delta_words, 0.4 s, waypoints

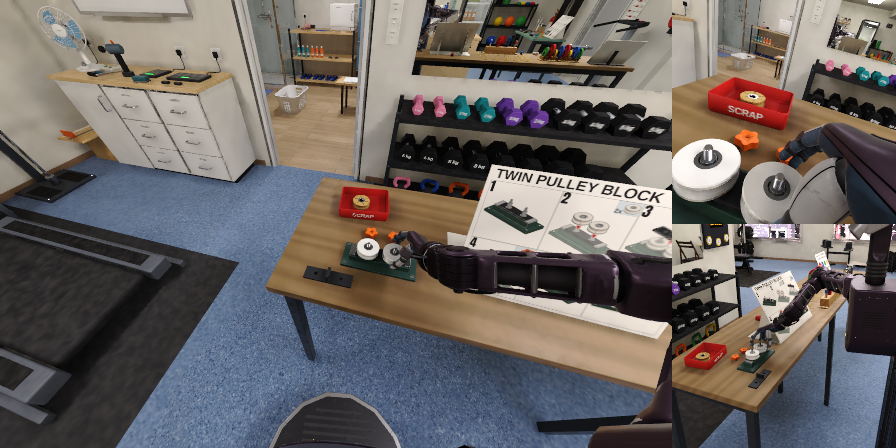R 153 473 344, -43 88 22, 29 -9 95, 67, tips 12 0 105, 20 79 105, 5 79 105, -8 33 53, -18 33 49. Base. Camera 525, 0 73 69, 100 0 0

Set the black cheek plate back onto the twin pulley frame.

R up 24 ccw 1 open 1t500500500i500501500m500501500r500500501l500500501 B500500500
